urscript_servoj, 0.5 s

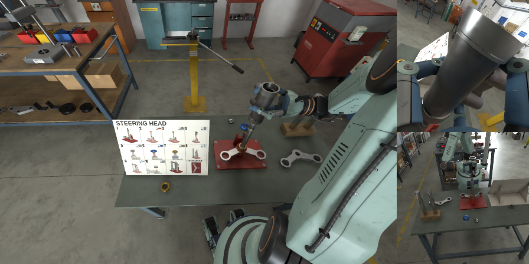R joints 48 22 116 72 107 -59, 372 -95 384, 40 92 -4, 92 -40 0, 54, tips 0 -29 143, 36 13 144, -36 9 144. Torso joints 255. Base. Camera 45 192 734, 57 -14 -81, -24 -97 0
servoj([0.8426, 0.3828, 2.0241, 1.2561, 1.8693, -1.0235])
rq_move(158)
set_thumb([0.000, -0.029, 0.143])
set_index([0.036, 0.013, 0.144])
set_middle([-0.036, 0.009, 0.144])
set_torso([0.255])
set_base([0.000, 0.000, 0.0000])

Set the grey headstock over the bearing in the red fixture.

servoj([0.8396, 0.4452, 2.0303, 1.2370, 1.8404, -1.0948])
rq_move(184)
set_thumb([-0.001, -0.023, 0.141])
set_index([0.012, 0.007, 0.139])
set_middle([-0.002, 0.004, 0.133])
set_base([0.000, 0.000, -0.0001])
